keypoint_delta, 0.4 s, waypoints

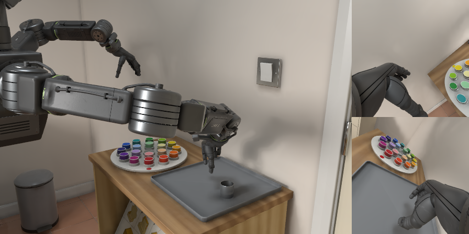R 97 410 900, 0 100 0, -18 0 98, 32, tips 12 9 105, 12 70 105, 5 36 63, -8 34 55, -18 33 50. L -200 177 1299, 0 100 0, -82 0 -58, 81, tips 13 10 103, 18 -89 104, 3 -90 105, -11 -90 102, -24 -88 86. Base. Camera 481, 0 27 96, 100 1 0

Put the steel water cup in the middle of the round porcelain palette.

R550505428496499493503500503t500500500i500500500m500500500r500500499l500500500 L500500500500500500500500500 B500500500
